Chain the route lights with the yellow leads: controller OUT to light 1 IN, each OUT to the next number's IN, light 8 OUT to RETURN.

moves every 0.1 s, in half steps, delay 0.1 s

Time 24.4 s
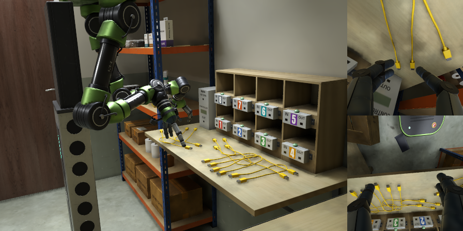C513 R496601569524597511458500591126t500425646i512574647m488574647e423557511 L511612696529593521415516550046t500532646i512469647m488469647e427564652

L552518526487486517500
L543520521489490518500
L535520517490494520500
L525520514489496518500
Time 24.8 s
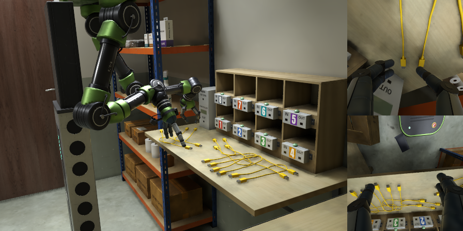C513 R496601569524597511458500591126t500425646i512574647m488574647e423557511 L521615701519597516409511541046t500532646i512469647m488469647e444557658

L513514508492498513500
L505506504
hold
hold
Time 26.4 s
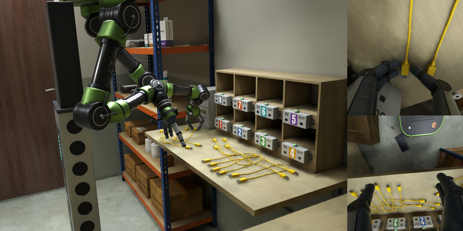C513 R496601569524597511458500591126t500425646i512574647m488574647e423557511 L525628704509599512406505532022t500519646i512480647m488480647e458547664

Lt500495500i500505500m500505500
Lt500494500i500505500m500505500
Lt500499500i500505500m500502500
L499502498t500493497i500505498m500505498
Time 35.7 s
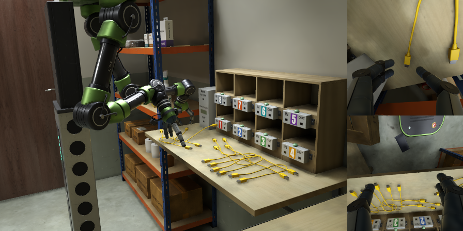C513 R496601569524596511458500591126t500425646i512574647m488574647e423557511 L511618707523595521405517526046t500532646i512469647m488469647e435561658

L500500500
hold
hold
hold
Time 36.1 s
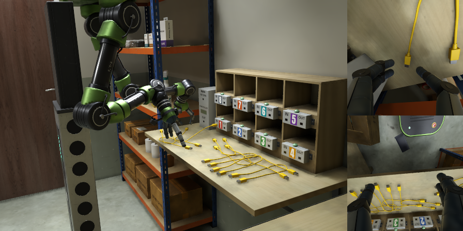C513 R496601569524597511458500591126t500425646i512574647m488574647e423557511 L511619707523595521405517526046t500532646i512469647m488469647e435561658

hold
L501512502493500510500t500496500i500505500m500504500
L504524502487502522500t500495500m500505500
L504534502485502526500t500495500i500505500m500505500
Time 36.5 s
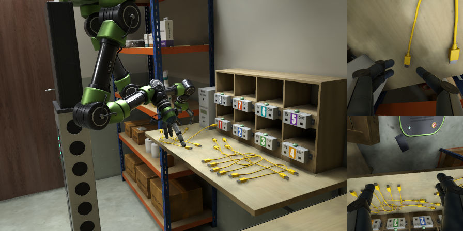C513 R496601569524596511458500591126t500425646i512574647m488574647e423557511 L511619706522595520405516526044t500531646i512470647m488470647e436560659

L501536502488502521500t500495500i500505500m500505500
L497532500t500495500i500505500m500505500
L497526500496500505500t500495500i500505500m500505500
L497518500t500495500i500505500m500505500
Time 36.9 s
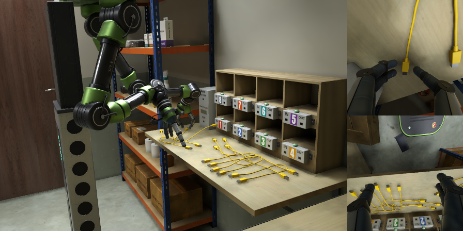C513 R496601569524597511458500591126t500425646i512574647m488574647e423557511 L512625707509599513404505526031t500525646i512477647m488476647e445556663

L497512500500500500500t500495500i500505500m500505500
Lt500495500i500505500m500505500
L500502500t500495500i500505500m500505500
Lt500495500i500505500m500505500
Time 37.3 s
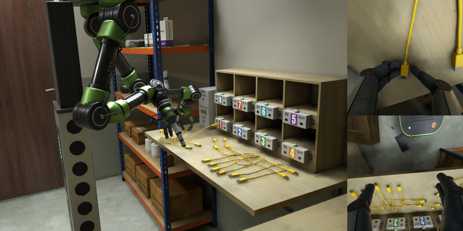C513 R496601569524596511458500591126t500425646i512574647m488574647e423557511 L511628707508599513403505526020t500519646i512482647m488482647e446555663

Lt500495500i500505500m500505500
Lt500499500i500505500m500505500
Lt500494497i500505498m500504498
Lt500482491i500513494m500513494
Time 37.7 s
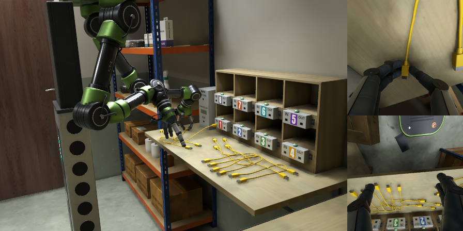C513 R496601569524597511458500591126t500425646i512574647m488574647e423557511 L512628707508599513404505526013t500516646i512486647m488485647e446555663

Lt500472484i500521489m500520490
Lt500471483i500523488m500523489
Lt500473485
Li500524489
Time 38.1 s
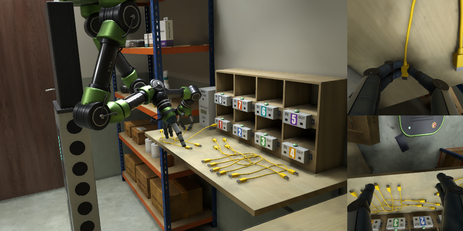C513 R496601569524597511458500591126t500425646i512574647m488574647e423557511 L512628707508599513404505526009t500513643i512487646m488487646e446555663

Lm500523489
Lt500477488i500521490m500521490
L497498500502500499500t500481491i500518492m500518492
L496488498507502490500t500478489i500520491m500520491
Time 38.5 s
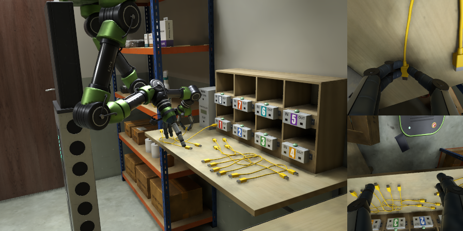C513 R496601569524597511458500591126t500425646i512574647m488574647e423557511 L512628707508599513404505526009t500512643i512487646m488487646e446555663

L496472498512508479500t500479490m500519491
L500448497512526479500t500482492i500517492m500517492
L506432498508544487500
L516440498497562502500i500517493m500516493
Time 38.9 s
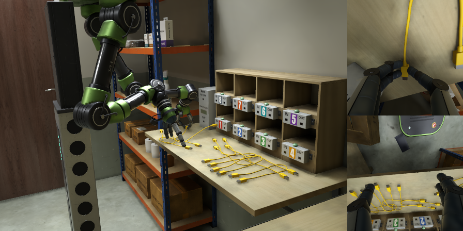C513 R496601569524597511458500591126t500425646i512574647m488574647e423557511 L512624707518597517406512531009t500513644i512487646m488487646e439559660

L522460499489574516500t500480491i500518492m500517492
L528482501489584516500t500482492i500517493m500516493
L534494502492586509500
L540502508493582500500
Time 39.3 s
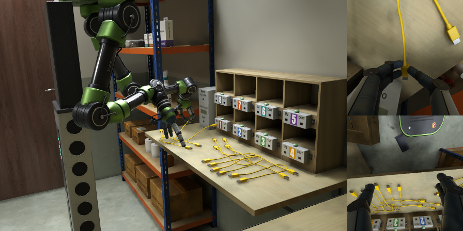C513 R496601569524597511458500591126t500425646i512574647m488574647e423557511 L515616706518598505425510566009t500513644i512487646m488487646e439559660

L549506513495574496500t500479490i500519491m500519491
L553510518495554496500t500476488i500522490m500521490
L550512520498532497500t500474486i500524488m500523489
L533510515499514498500
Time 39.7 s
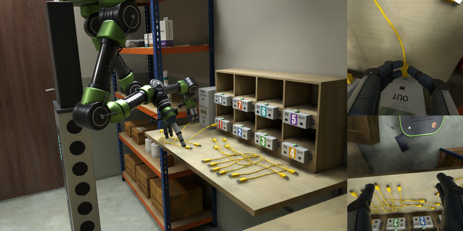C513 R496601569524597511458500591126t500425646i512574647m488574647e423557511 L522617707517598494458513590009t500513644i512487646m488487646e441558662

Lt500476486i500520490m500521490
Lt500478489i500518492m500518492
L497498500t500482491i500515493m500516493
hold
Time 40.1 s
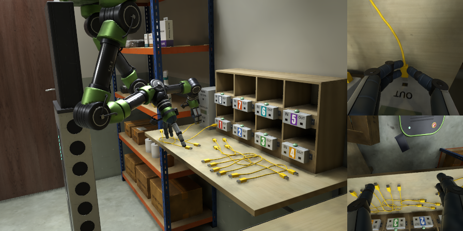C513 R496601569524597511458500591126t500425646i512574647m488574647e423557511 L528619710517598491467514593007t500512643i512488646m488487646e445555664

hold
hold
hold
L505500504500508500500
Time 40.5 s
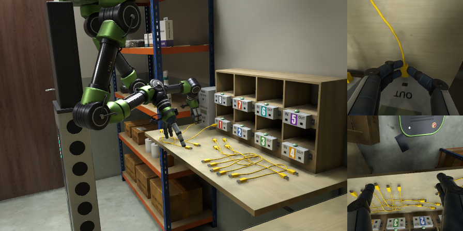C513 R496601569524597511458500591126t500425646i512574647m488574647e423557511 L528619710518598492467514593008t500512643i512488646m488486646e445555664

L510500507500516500500
L516500511500516500500
L516500511500510500500
L516498508500504500500
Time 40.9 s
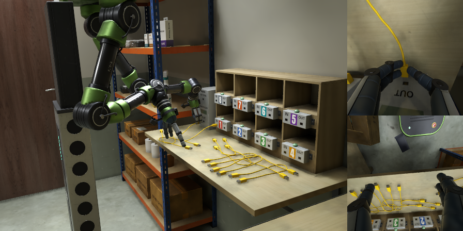C513 R496601569524597511458500591126t500425646i512574647m488574647e423557511 L530619711517598490473514595008t500512643i512488646m488486646e446555665

L514498505
L511498504
L509498506
hold
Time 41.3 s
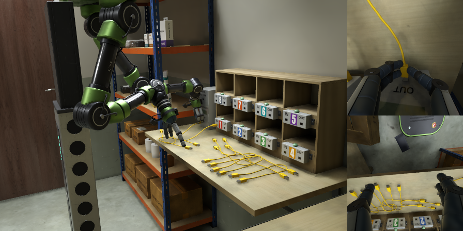C513 R496601569524597511458500591126t500425646i512574647m488574647e423557511 L532619712516598490475514596008t500512643i512488646m488486646e449553666

Lt500479490i500518492m500519492
Lt500477487i500520490m500521490
Lt500474485i500522489m500523489
hold
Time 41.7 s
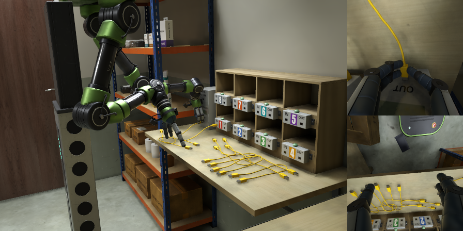C513 R496601569524596511458500591126t500425646i512574647m488574647e423557511 L533619712516598490475514596008t500511643i512488646m488486646e450552666

L504498502
L507498502
L511498504
L515498507
L519498509
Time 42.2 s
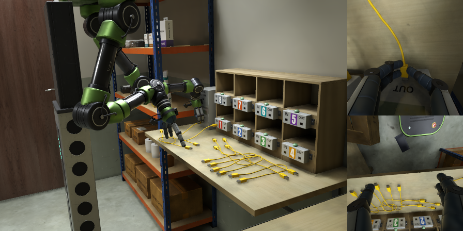C513 R496601569524596511458500591126t500425646i512574647m488574647e423557511 L533619712516598490475514596007t500511643i512488646m488486646e450552667

L520496510
L523498511
L520498510
hold
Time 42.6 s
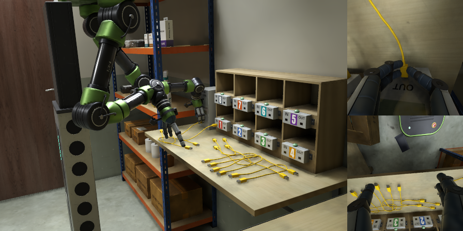C513 R495601569524596511458500591126t500425646i512574647m488574647e423557511 L534619713515598489475514596007t500511643i512487646m488486646e452550667

hold
hold
L511498504
L504498502500500497500
L504500502
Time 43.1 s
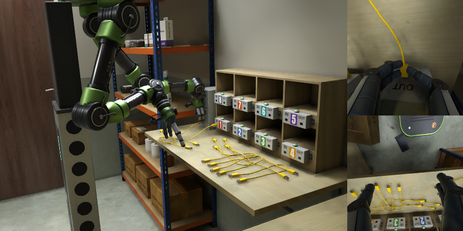C513 R495601569524596511458500591126t500425646i512574647m488574647e423557511 L534619713515598489475514596007t500511643i512487646m488486646e453550668

L505500504499502498500
L511500504
L515498507500500497500
L519498509
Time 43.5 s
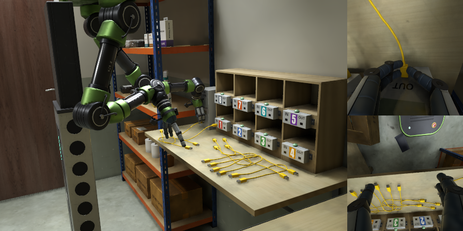C513 R496601569524596511458500591126t500425646i512574647m488574647e423557511 L534619713515598489476515596007t500511643i512487646m488486646e452550668

L520500510
hold
hold
hold
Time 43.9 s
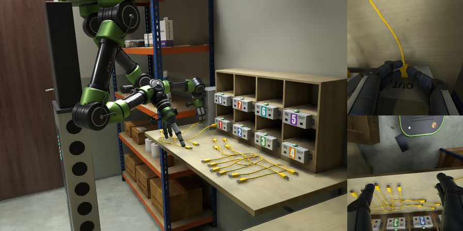C513 R495601569524596511458500591126t500425646i512574647m488574647e423557511 L535619713515598488476515596007t500511643i512487646m488486646e454549668

hold
R519502519498490501500t500508500i500492500m500492500 L507500502t500479489i500520491m500520491
R537506540500478503500t500512500i500488500m500488500 L499498498t500495497i500505497m500506497
R560510568500464503500t500511500i500489500m500489500 L497500500t500514502i500488500m500489500
R574514587499452506500t500510499i500490499m500490499 L497500500t500521502i500482500m500483500
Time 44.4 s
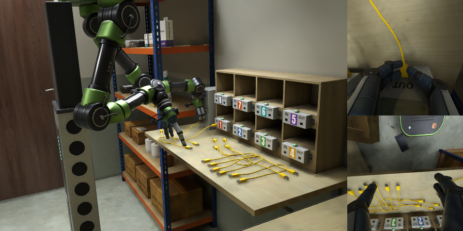C513 R497601571523597512453500588117t500432646i512566647m488566647e424558513 L535619713516598489476515596008t500511643i512487646m488486646e453550668

R586518600499442506500t500511500i500489500m500489500 L497498500t500522502i500480501m500482500
R592520608499436506500t500511500i500489500m500489500 L492494496t500512501i500488500m500490500
R596520613498434504500t500512500i500488500m500488500 L479478488t500503500i500496500m500497500
R597518615498432504500t500511500i500489500m500489500 L463464480
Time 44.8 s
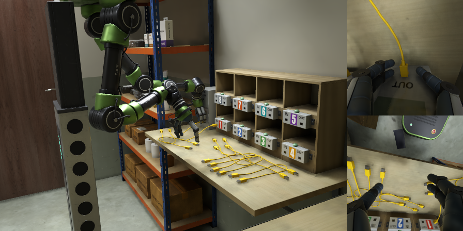C513 R512605587514598517428498570090t500446646i512553647m488553647e433564528 L535619713516598489475515596047t500533645i512468646m488469646e452551667

R600518615497432502500t500511500i500489500m500489500 L437454465502498499500t500499500i500501500
R600520615497432502500t500512500i500488500m500488500 L412454451503496498500
R601520617497434502500t500512500i500488500m500488500 L387462437506494498500
R598520616497434502500t500504499i500497499m500497499 L372470428508492497500
